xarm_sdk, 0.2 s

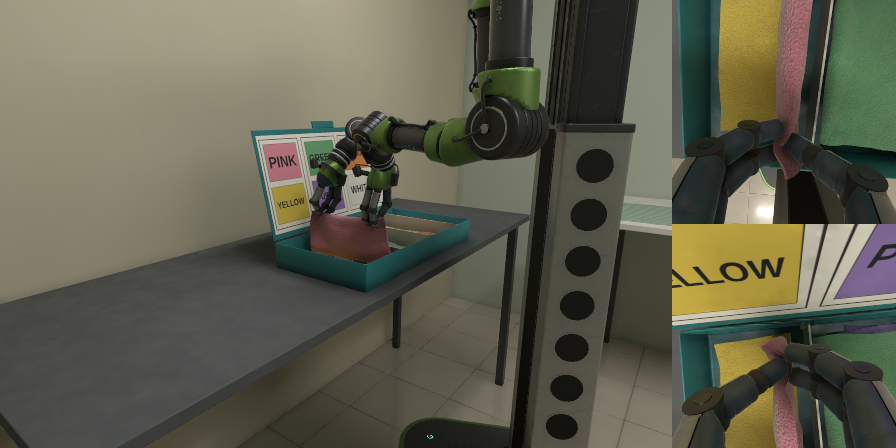R 477 -145 139, 31 -17 -94, -44 -90 2, 0, tips 0 -5 141, 12 9 145, -12 10 144. L 314 -61 138, 15 -5 -99, -43 -90 -2, 0, tips 0 8 142, 12 -9 144, -12 -8 144. Base. Camera 157 1050 399, 22 -95 -23, -97 -23 0
right.set_servo_cartesian([477.5, -144.7, 138.7, 179.0, -20.4, -25.9])
right.set_gripper_position(0)
right.move_thumb(0.0, -5.3, 141.0)
right.move_index(11.5, 8.9, 144.7)
right.move_middle(-11.5, 9.9, 144.3)
left.set_servo_cartesian([314.0, -61.3, 138.5, -178.9, -8.8, -25.6])
left.set_gripper_position(0)
left.move_thumb(0.0, 8.1, 142.2)
left.move_index(11.5, -8.6, 144.4)
left.move_middle(-11.5, -8.3, 144.5)
base.move(0.0, 0.0, 0.0)

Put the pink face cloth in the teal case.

right.set_servo_cartesian([482.7, -134.9, 120.5, 179.0, -20.5, -25.9])
right.move_thumb(0.0, 14.0, 129.2)
right.move_index(11.5, -9.4, 135.8)
right.move_middle(-11.5, -7.3, 136.1)
left.set_servo_cartesian([318.2, -51.6, 120.2, -179.0, -8.9, -25.6])
left.move_thumb(0.0, -14.5, 128.8)
left.move_index(11.5, 9.5, 134.9)
left.move_middle(-11.5, 10.4, 135.4)
base.move(-0.1, -0.2, 0.0)
